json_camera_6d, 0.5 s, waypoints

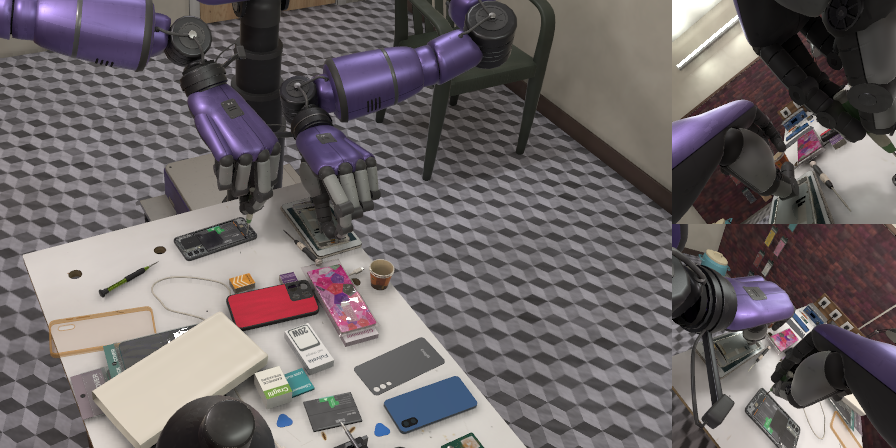R -178 -50 1650, -6 83 55, 72 42 -56, 0, tips 28 71 217, 42 92 220, 10 89 218, -18 75 98, -39 73 89. L 5 28 1644, 18 98 8, -36 -1 93, 12, tips 29 -54 196, 30 -110 198, 11 -76 130, -17 -70 116, -37 -69 104. Camera 1126, 8 -77 -64
{"right": {"position": [-0.178, -0.050, 1.650], "rotation": [0.694, -0.364, 0.621, 0.718, 0.420, -0.555], "gripper": 0.000, "thumb": [0.028, 0.071, 0.217], "index": [0.042, 0.092, 0.220], "middle": [0.010, 0.089, 0.218], "ring": [-0.018, 0.075, 0.098], "little": [-0.039, 0.073, 0.089]}, "left": {"position": [0.005, 0.028, 1.644], "rotation": [-0.914, 0.197, -0.354, -0.363, -0.005, 0.932], "gripper": 0.012, "thumb": [0.029, -0.054, 0.196], "index": [0.030, -0.110, 0.198], "middle": [0.011, -0.076, 0.130], "ring": [-0.017, -0.070, 0.116], "little": [-0.037, -0.069, 0.104]}}

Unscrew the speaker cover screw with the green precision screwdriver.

{"right": {"position": [-0.182, -0.049, 1.651], "rotation": [0.292, -0.567, 0.770, 0.956, 0.164, -0.243], "gripper": 0.000, "thumb": [0.028, 0.080, 0.214], "index": [0.040, 0.086, 0.217], "middle": [0.010, 0.086, 0.217], "ring": [-0.018, 0.075, 0.097], "little": [-0.038, 0.073, 0.089]}, "left": {"position": [0.005, 0.028, 1.643], "rotation": [-0.914, 0.197, -0.355, -0.363, -0.004, 0.932], "gripper": 0.012, "thumb": [0.029, -0.054, 0.196], "index": [0.030, -0.109, 0.198], "middle": [0.011, -0.076, 0.130], "ring": [-0.017, -0.071, 0.116], "little": [-0.037, -0.068, 0.103]}}
